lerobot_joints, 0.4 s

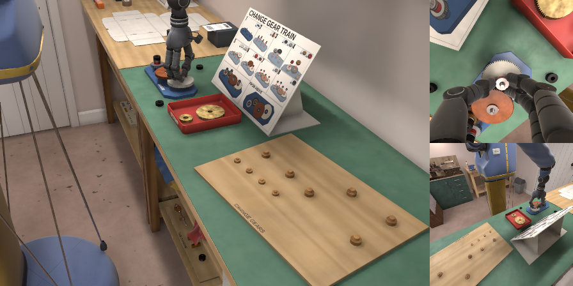R joints 102 0 -122 107 -55 3 -30, 595 148 924, 0 1 -100, -72 -69 0, 17, tips 0 -22 176, 15 18 178, -15 18 178. Torso joints 819. Base. Camera 317 -1288 1571, 23 81 -54, 96 -27 1
{"j1.pos": 102.0, "j2.pos": 0.5, "j3.pos": -122.5, "j4.pos": 107.0, "j5.pos": -55.5, "j6.pos": 2.5, "j7.pos": -29.9, "grip.pos": 11, "thumb_x.pos": 0.0, "thumb_y.pos": -21.9, "thumb_z.pos": 176.3, "index_x.pos": 15.2, "index_y.pos": 18.4, "index_z.pos": 177.7, "middle_x.pos": -15.2, "middle_y.pos": 17.7, "middle_z.pos": 177.5, "t1.pos": 819.0, "forward.pos": 0.0, "left.pos": 0.0, "turn_left.pos": 0.0}

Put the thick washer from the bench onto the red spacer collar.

{"j1.pos": 102.4, "j2.pos": 0.7, "j3.pos": -122.2, "j4.pos": 107.3, "j5.pos": -55.6, "j6.pos": 2.8, "j7.pos": -29.8, "grip.pos": 17, "thumb_x.pos": 0.0, "thumb_y.pos": -26.8, "thumb_z.pos": 176.6, "index_x.pos": 15.2, "index_y.pos": 23.2, "index_z.pos": 178.0, "middle_x.pos": -15.2, "middle_y.pos": 21.9, "middle_z.pos": 178.0, "t1.pos": 819.1, "forward.pos": 0.0, "left.pos": 0.0, "turn_left.pos": 0.0}
